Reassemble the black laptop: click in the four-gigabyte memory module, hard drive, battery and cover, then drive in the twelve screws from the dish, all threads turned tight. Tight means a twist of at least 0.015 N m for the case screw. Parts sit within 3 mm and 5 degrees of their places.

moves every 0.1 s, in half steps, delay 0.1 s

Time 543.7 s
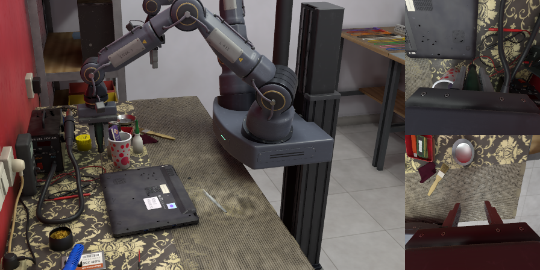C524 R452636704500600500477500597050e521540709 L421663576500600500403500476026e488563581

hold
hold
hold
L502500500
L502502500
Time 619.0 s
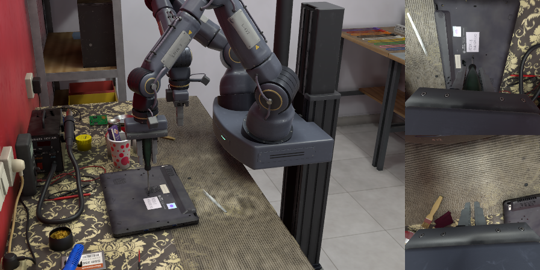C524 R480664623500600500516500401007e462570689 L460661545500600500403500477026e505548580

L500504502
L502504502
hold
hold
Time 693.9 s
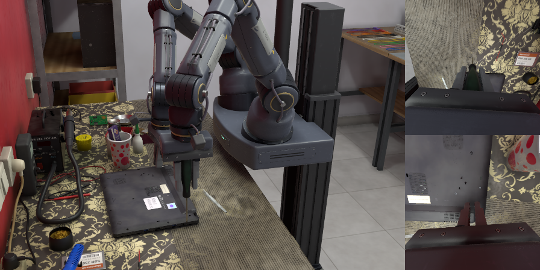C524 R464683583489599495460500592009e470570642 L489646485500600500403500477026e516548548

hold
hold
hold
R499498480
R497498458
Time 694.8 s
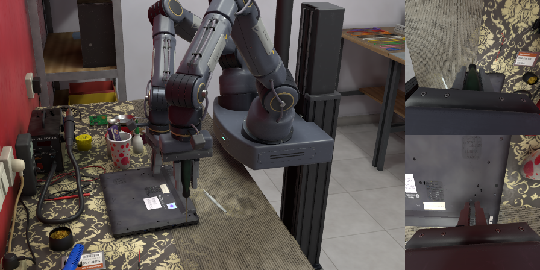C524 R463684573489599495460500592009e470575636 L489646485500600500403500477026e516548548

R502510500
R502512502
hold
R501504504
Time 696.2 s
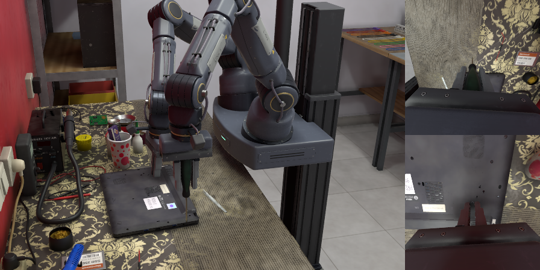C524 R463686573489599495460500592009e470576635 L489646485500600500403500477026e516548548

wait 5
R503498504
hold
hold
hold
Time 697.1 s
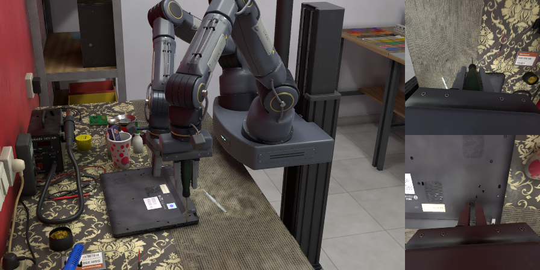C524 R463686573489599495460500592009e470576635 L489646485500600500403500477026e516548548

R500498502500500500491
hold
hold
hold
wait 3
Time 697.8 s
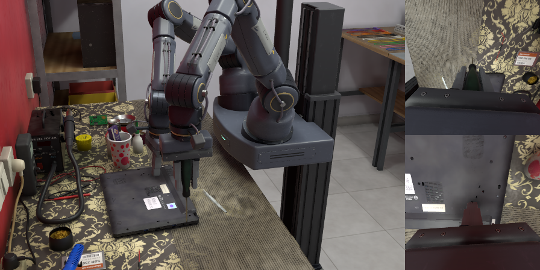C524 R463686573489599495460500592000e470576635 L489646485500600500403500477026e516548548

hold
R500486502
R500474502
R502478502
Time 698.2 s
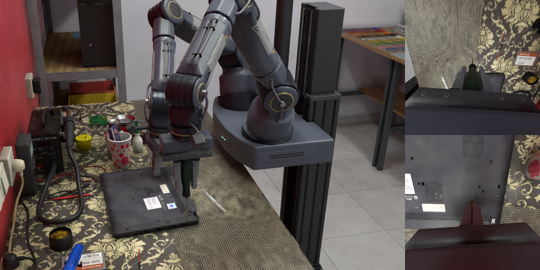C524 R462684573489599495460500592000e470574636 L489646485500600500403500477026e516548548

R502490502
hold
hold
R492476491502486500500
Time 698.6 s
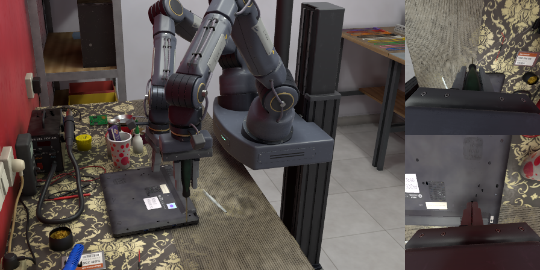C524 R463682573489599495460500592000e471574636 L489646485500600500403500477026e516548548

R485458482506468499500
R485468484510448496500e477522510
R490490489511434494500
R490498491511430494500
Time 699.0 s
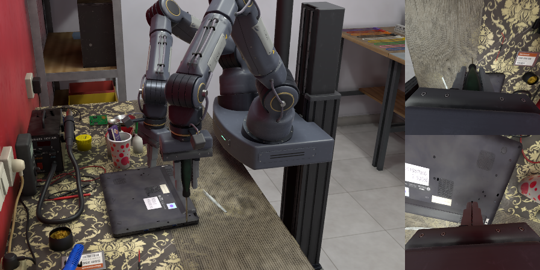C524 R460677570493600498431496572000e467577638 L489646485500600500403500477026e516548548

R492498489511428494500
R492498491511430494500
R490500491512430496500
R490500491512428496500
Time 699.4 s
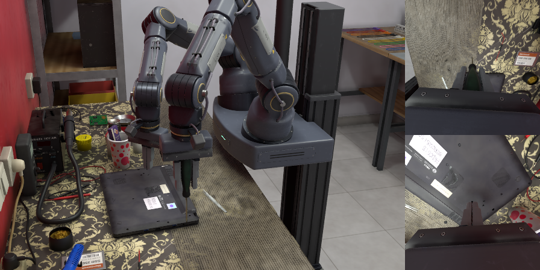C524 R457677567497600504404496527000e465584635 L489646485500600500403500477026e516548548

R490498491512428496500e495534485
R489498492514428500500
R487500492517432507500
R486502490521434519500
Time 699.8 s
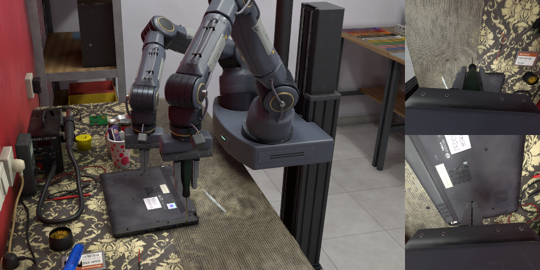C524 R455677565494599511402497480000e464589632 L489646485500600500403500477026e516548548

R484502488523438531500
R484500487525442538500
R482498487525446540500
R483500485525444540500
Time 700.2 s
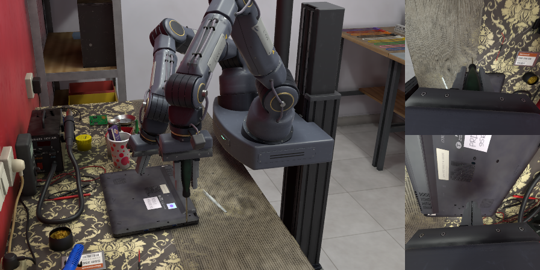C524 R451677562460589521427483434000e475589620 L489646485500600500403500477026e516548548

R483500485525446538500e539502465
R485498482525446540500e537504467
R485496482525446540500
R489496480525444540500
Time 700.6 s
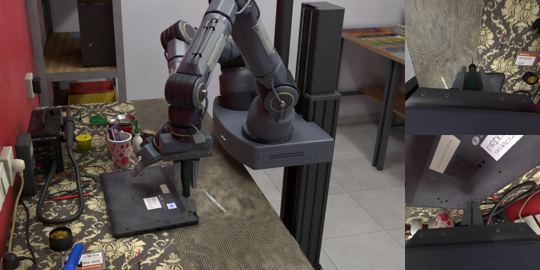C524 R447677558429569513466483407000e484589612 L489646485500600500403500477026e516548548

R488496478523446539500
R488498478523446539500
R490504479522450535500
R498522488516466524500e515524483
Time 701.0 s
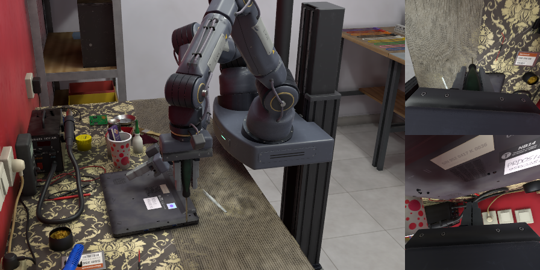C524 R444678552412546491509497400000e491589607 L489646485500600500403500477026e516548548

R499536496506486511500
R500534500
R500518502
hold
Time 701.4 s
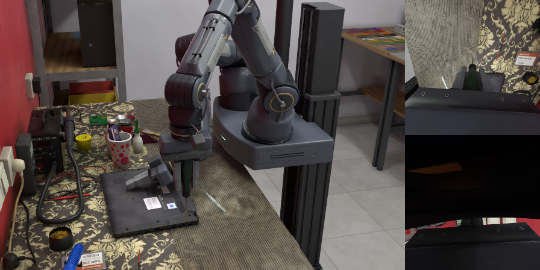C524 R444684552410542486515500401000e492595605 L489646485500600500403500477026e516548548

R501502504
hold
hold
R500502502500500498510
R500502502500500498508
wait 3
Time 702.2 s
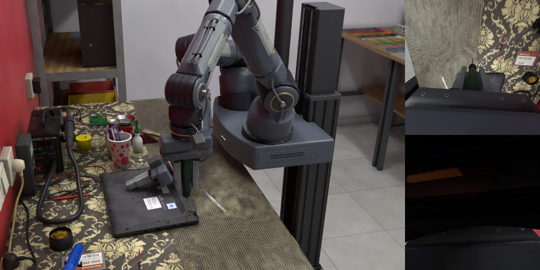C524 R444684552410542486516500401010e492595605 L489646485500600500403500477026e516548548

hold
hold
R503498504
hold
hold
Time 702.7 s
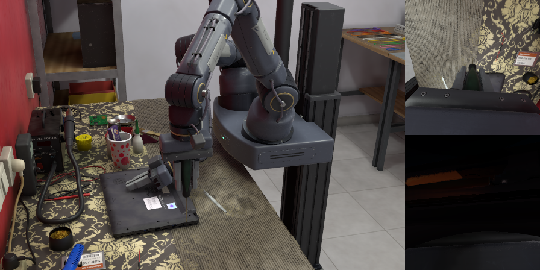C524 R444684552410542486515500401007e492595605 L489646485500600500403500477026e516548548

hold
hold
hold
hold
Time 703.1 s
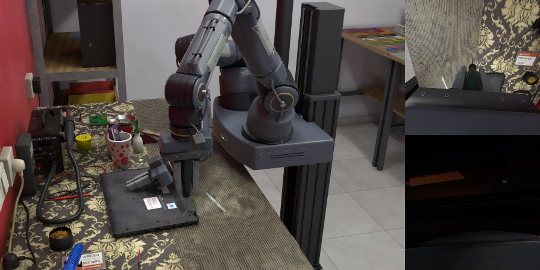C524 R444684552410542486515500401007e492595605 L489646485500600500403500477026e516548548

R500482502
R500466502502500498500
R502454502502500486500
R505458503505500471500
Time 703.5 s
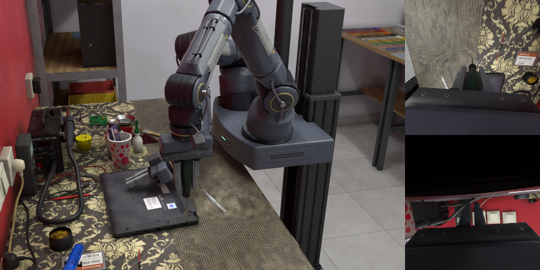C524 R444680552411544486516500401007e491589607 L489646485500600500403500477026e516548548

R507476503508500450500
R511498504512502435500e428476565
R513506504511502429500e421502564
R515506504510500427500e424524557
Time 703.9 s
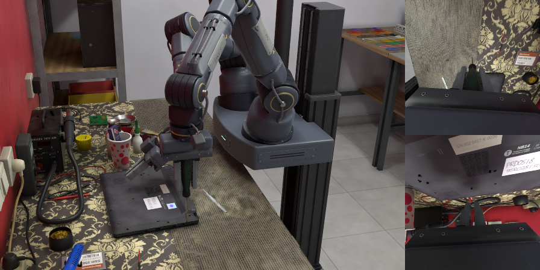C524 R446676552430571490515501401007e482583617 L489646485500600500403500477026e516548548

R519504503510498427500e433544546
R519502503511498429500
R517500505508500438500
R515500506508500448500
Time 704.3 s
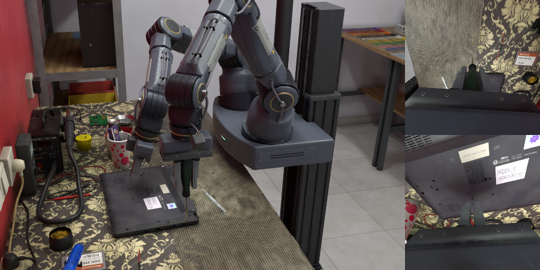C524 R449677552482598497515500401007e466593628 L489646485500600500403500477026e516548548

R511500504503498471500
hold
R502498502500500500500
hold
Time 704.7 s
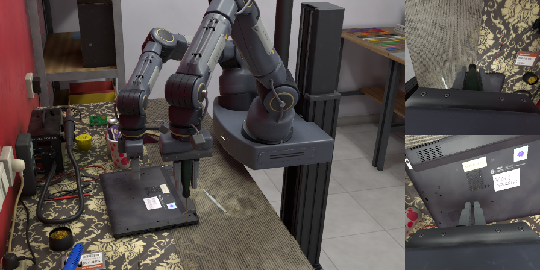C524 R451677553500600500516500401007e465597627 L489646485500600500403500477026e516548548

hold
R498504500500510500503
R496510501500520500500
R496512499500526500500
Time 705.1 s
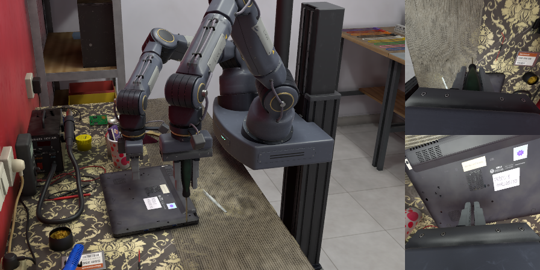C524 R450678553500600500510500401008e465598627 L489646485500600500403500477026e516548548

R494514499500530500500
R492520499500524502500
R490524500500516502500
R494516499500508500500
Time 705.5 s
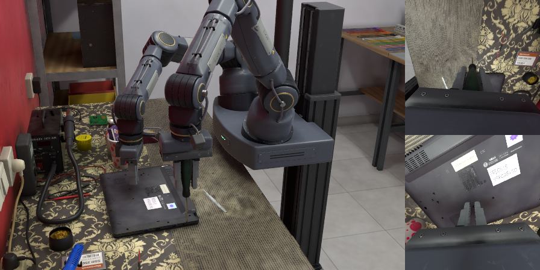C524 R449681552500600500493500400009e466600625 L489646485500600500403500477026e516548548

hold
hold
hold
R492500503500498500500
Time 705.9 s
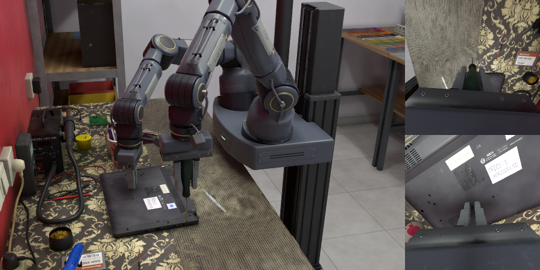C524 R448684551500600500490500401009e466602624 L489646485500600500403500477026e516548548

R483500505500496500500
R481498505500496500500
R483498505498496500500
R490502504
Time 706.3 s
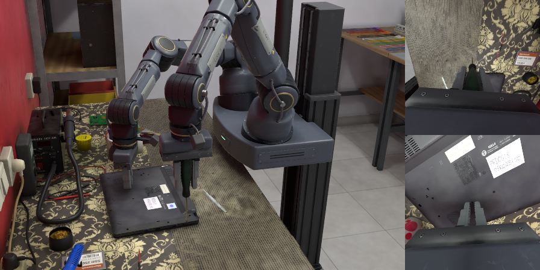C524 R444684552500600500493500400009e466603624 L489646485500600500403500477026e516548548

R496506503
R502510502
R502510502
R500506502
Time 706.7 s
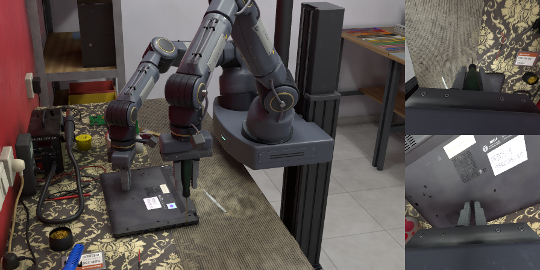C524 R443686552500600500493500400009e465605624 L489646485500600500403500477026e516548548

R500502502
R502502502
R502502502
hold
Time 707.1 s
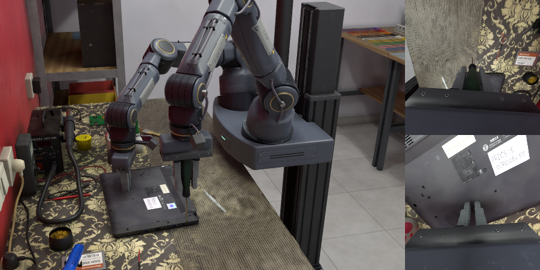C524 R443687552500600500493500400009e466605624 L489646485500600500403500477026e516548548

hold
hold
R502498502
hold
hold
hold
R501496504
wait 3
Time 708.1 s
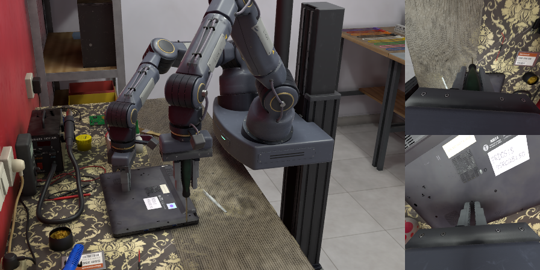C524 R443686552500600500493500400009e465605624 L489646485500600500403500477026e516548548

hold
R502498502500500500491
hold
hold
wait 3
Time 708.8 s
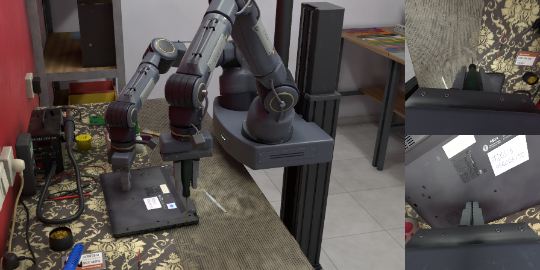C524 R443686552500600500493500400003e465605624 L489646485500600500403500477026e516548548

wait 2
R500484502500500500509
R500474502
R502478502
hold
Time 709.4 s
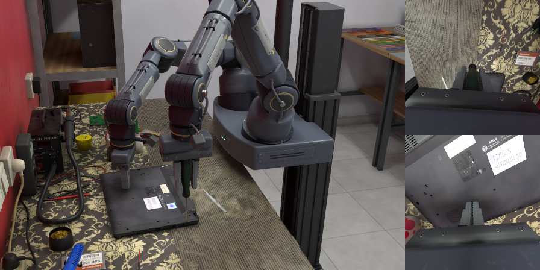C524 R443683552500600500493500400003e466603624 L489646485500600500403500477026e516548548

hold
R500498502500500500509
R500498502500500502509
hold
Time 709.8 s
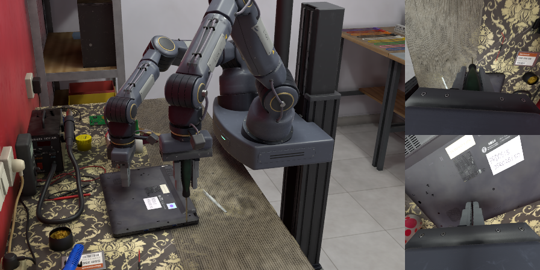C524 R443683552500600500493500400004e466603624 L489646485500600500403500477026e516548548

R502498502500500500509
hold
hold
R501476504499496516500
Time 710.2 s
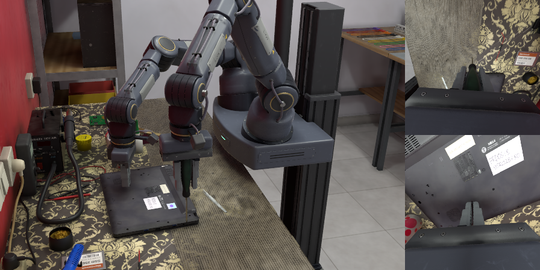C524 R443683552500600500493500400004e466603624 L489646485500600500403500477026e516548548

R501458504497494533500e506442511
R500468502496492549500e517436503
R498492502498490561500e536442486
R498500502497488567500e553448467
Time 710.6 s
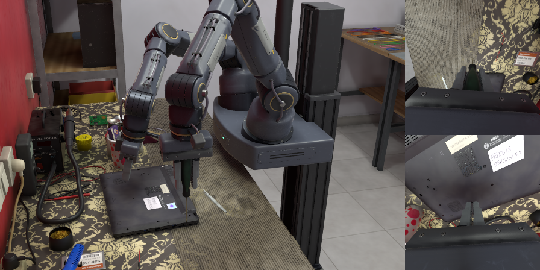C524 R443678552466594498499497400004e470590625 L489646485500600500403500477026e516548548

R500498502497488567500
R502496502497488567500
R502496502497490569500e579500436
R502498500497490567500
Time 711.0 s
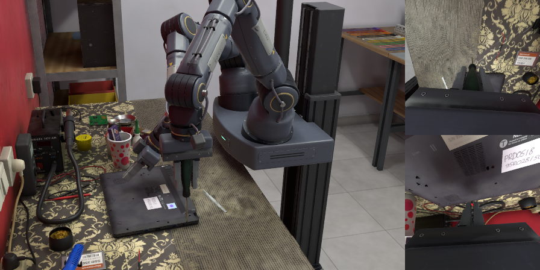C524 R443678552425566491510498401004e486584613 L489646485500600500403500477026e516548548

R504504499496490561500
R504518499496492539500
R502530502498498514500
R501528504
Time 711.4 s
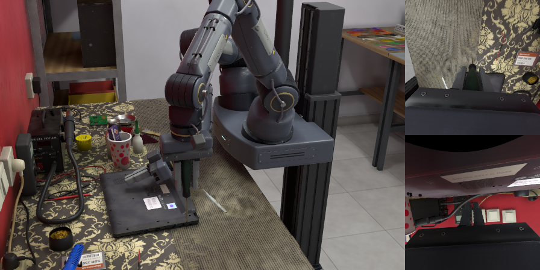C524 R443681552410541486515500401004e496593604 L489646485500600500403500477026e516548548

R502516502
R502506502
hold
hold
